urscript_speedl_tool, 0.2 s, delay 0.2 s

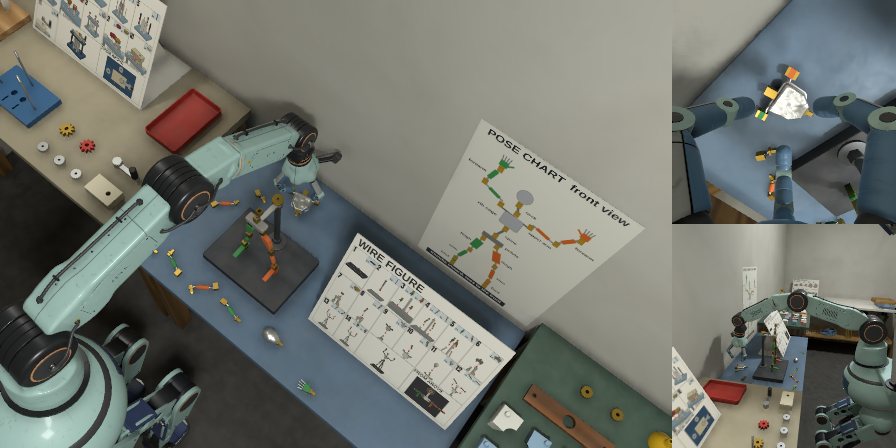R 51 1444 818, 12 99 2, -31 5 -95, 61, tips 0 -38 140, 33 19 140, -33 19 140. Base. Camera 2192, 8 89 44, 100 -9 0

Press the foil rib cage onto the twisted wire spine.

speedl(in_tool([-0.013, 0.002, 0.106, 0.00, 0.00, 0.00]), a=5)
rq_move(145)
set_thumb([0.000, 0.000, 0.000])
set_index([0.000, 0.000, 0.000])
set_middle([0.000, 0.000, 0.000])
set_base([0.000, 0.000, 0.00])
